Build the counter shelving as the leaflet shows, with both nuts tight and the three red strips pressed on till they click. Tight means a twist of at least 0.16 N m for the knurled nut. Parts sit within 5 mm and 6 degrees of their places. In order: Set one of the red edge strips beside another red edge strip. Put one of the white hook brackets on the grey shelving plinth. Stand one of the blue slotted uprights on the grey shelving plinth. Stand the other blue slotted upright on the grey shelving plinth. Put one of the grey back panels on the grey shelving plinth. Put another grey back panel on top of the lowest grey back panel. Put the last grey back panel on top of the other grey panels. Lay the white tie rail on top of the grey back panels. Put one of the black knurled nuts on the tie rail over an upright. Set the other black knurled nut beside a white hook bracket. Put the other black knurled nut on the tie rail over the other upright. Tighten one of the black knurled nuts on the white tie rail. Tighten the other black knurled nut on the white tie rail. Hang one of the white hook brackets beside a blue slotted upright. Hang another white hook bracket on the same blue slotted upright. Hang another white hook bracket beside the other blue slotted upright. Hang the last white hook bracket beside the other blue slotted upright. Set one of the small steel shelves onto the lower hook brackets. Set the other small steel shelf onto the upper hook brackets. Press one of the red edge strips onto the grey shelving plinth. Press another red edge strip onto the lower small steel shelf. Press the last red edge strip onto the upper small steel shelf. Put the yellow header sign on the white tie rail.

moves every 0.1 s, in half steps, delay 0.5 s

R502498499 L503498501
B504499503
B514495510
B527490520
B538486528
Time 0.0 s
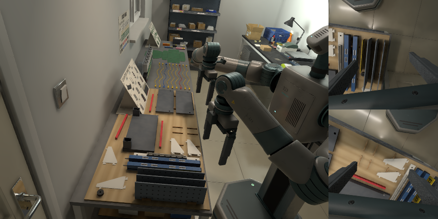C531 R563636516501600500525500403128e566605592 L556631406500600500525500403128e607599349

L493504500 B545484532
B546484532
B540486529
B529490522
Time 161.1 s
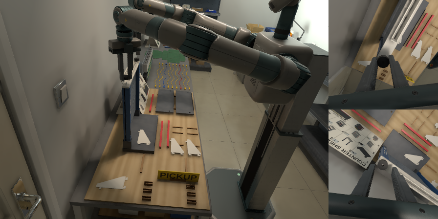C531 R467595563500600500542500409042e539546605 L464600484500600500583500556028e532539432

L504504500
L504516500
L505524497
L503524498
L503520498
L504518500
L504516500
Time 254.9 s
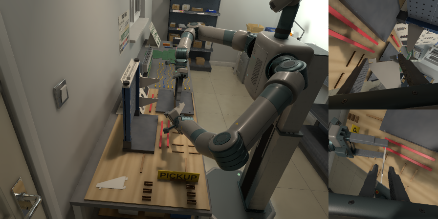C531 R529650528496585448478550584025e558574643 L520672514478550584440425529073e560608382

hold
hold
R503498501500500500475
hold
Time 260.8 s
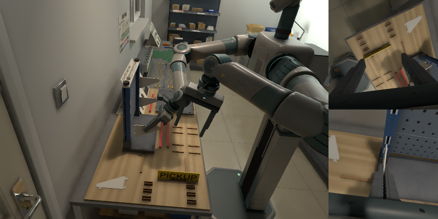C531 R487671483436577503504500600002e533590561 L532617419480598507407479531090e601561351

R475496506
R471496506
R477496505
hold
hold
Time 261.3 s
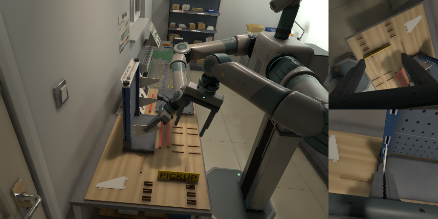C531 R486671483436577503504500600002e533590562 L532617419480598507407479531090e601561351

hold
hold
R497500502
R492502502
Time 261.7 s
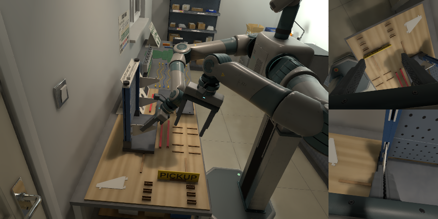C531 R482671484436577503504500600002e533590562 L532617419480598507407479531090e601561351

R490506503
R492508502
R497512502
R501514502
R501510502
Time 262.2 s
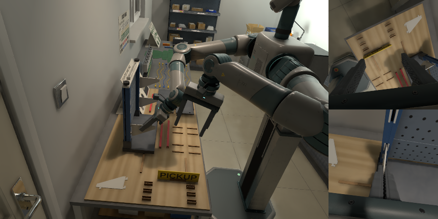C531 R481671484436577503504500600002e533590562 L532617419480598507407479531090e601561351

hold
hold
hold
R501498502500500500522
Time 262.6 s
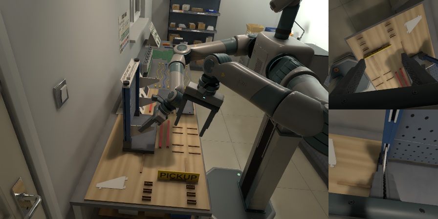C531 R480672484436577503504500600002e534591561 L532617419480598507407479531090e601561351

hold
hold
hold
R513484502e498488497
R533460501e495472499
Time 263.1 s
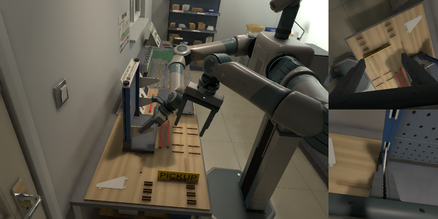C531 R480674484436577503504500600002e534592561 L532617419480598507407479531090e601561351

R552438501
R566426500
R568420501
R567420499
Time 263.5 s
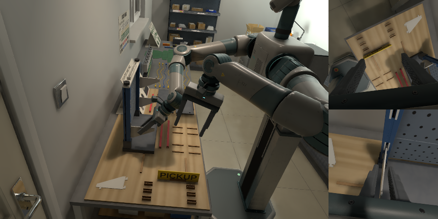C531 R480674484436577503504500600024e534592561 L532617419480598507407479531090e601561351

R556432499
R538458501
hold
hold
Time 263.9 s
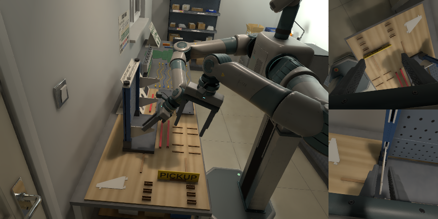C531 R486666484436577502504500600024e533586562 L532617419480598507407479531090e601561351

hold
hold
L474530507497514499500
L445562510493530497500
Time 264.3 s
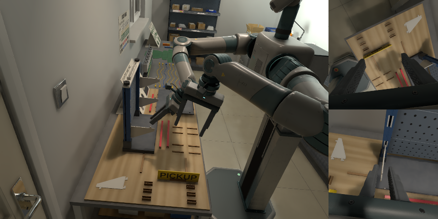C531 R495655483436577502504500600024e532580563 L532617419480598507407479531090e601561351

L419590514492544495500
L412600516492550495500e414500536
R501498502 L411602514493552497500
L412600513493552497500
L412598513492550498500
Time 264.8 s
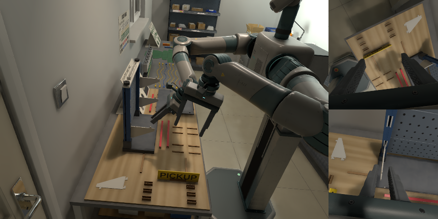C531 R496655483436577503504500600024e532580563 L531618419480598507408479532090e600561351

L412600513492550498500
L411600514492550498500
L409600513493550497503
L409600513493550497500e405536571
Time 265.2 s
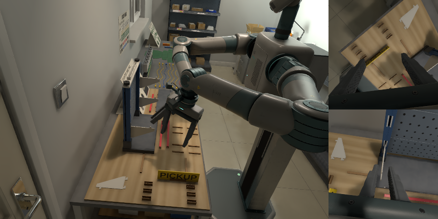C531 R496655483436577503504500600024e532580563 L517633421486599508418484555090e587561356

L409600513493552497496e407542575
L411600514492552498500e411544582
Re501498497 L409600513492552498500
L411600514492550498500
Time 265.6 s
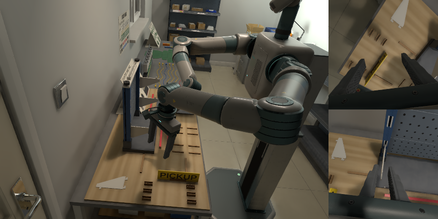C531 R496654483436577503504500600024e532580563 L505648422490599507434488574090e573564364

L409598513492550498500
L409600513492550498500
L413594511495548499503
L438568509496536500500
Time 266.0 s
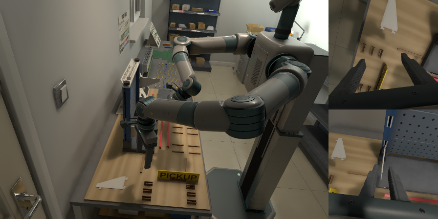C531 R496654483436577503504500600024e532580563 L488666424496600505461493592089e558570376

L466536506497520502497
hold
hold
hold
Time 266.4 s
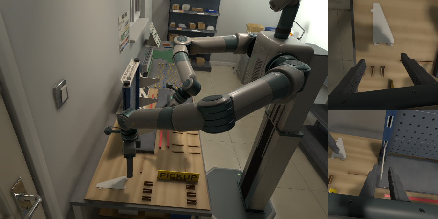C531 R496655483436577503504500600024e532579563 L473683426500600502488498599089e544580392

hold
hold
hold
hold
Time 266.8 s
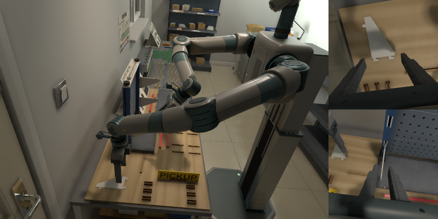C531 R496655483436577503504500600024e532579563 L465692427501600500504500600088e539588402

hold
hold
hold
hold
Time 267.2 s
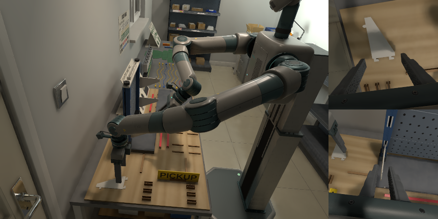C531 R496655483436577503504500600024e532579563 L465692427500600500504500600088e539588402

L503496501
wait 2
L507536500
L509574499
L510596501
L507584500
L504552502
L505526501
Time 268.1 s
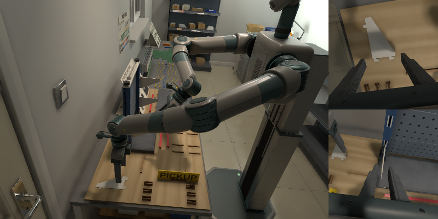C531 R496655483436577503504500600024e532579563 L465692427500600500504500600088e539588402

hold
L504500502500500500460
L503500501500500500460
L503500501500500500460
